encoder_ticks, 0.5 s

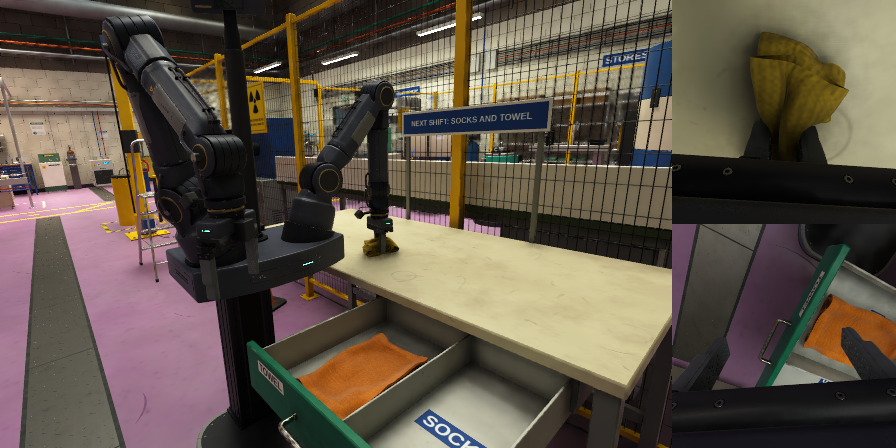R joints -28 15 -27 121 -18 47 -17, 361 -219 1003, 0 0 -100, -51 86 0, 110. L joints 80 23 -13 133 53 9 -66, 66 452 834, 4 -1 -100, -97 24 -4, 20. Torso joints 567. Base. Camera 964 -446 1249, -77 59 -24, 62 78 -5
1732,2220,1738,3429,1843,2581,1853,110,2953,2306,1906,3562,2650,2148,1294,20,567,0,0,2048

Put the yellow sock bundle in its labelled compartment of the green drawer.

1733,2220,1737,3429,1844,2581,1852,110,2652,2230,1604,3514,2301,2367,1664,16,567,0,0,2048
